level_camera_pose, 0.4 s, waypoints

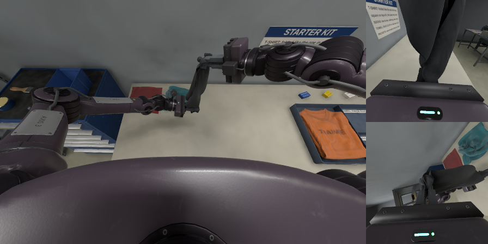R 85 278 370, -72 40 56, 31 92 -25, 7. L 74 563 368, 97 25 0, 0 0 -100, 5. Base. Head 0 63. Camera 814, 0 89 45, 100 0 0
R521569342428540556531592475007 L519641342597525500500500400005 B500500500 E500500

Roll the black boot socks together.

R522570341428540556532592475000 L519641342597524500503490401004
